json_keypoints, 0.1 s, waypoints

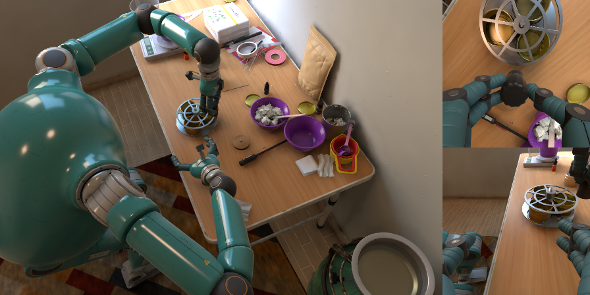R 353 -81 102, 4 90 -42, 100 -4 -1, 103, tips 0 -61 145, 12 60 147, -12 60 147. L 494 17 133, 1 1 -100, 84 54 1, 22, tips 0 19 144, 12 -20 146, -12 -20 146. Base. Camera 163 -665 1030, 25 49 -84, 85 -52 -5
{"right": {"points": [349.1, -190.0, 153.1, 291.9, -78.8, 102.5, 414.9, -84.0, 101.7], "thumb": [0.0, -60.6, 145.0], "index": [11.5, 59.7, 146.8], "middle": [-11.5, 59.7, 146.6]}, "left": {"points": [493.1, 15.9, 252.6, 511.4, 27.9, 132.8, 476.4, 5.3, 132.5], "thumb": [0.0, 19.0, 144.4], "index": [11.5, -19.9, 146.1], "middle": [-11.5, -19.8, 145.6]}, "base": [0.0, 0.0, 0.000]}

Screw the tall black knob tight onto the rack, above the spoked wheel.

{"right": {"points": [352.6, -187.1, 153.1, 295.1, -75.9, 102.5, 418.7, -81.2, 101.7], "thumb": [0.0, -60.5, 145.6], "index": [11.5, 60.0, 146.8], "middle": [-11.5, 60.1, 147.1]}, "left": {"points": [483.2, 38.6, 262.5, 492.8, 49.6, 142.6, 474.1, 30.1, 142.3], "thumb": [0.0, 0.7, 137.1], "index": [11.5, -4.3, 141.1], "middle": [-11.5, -5.1, 140.6]}, "base": [-0.1, -0.1, 0.000]}
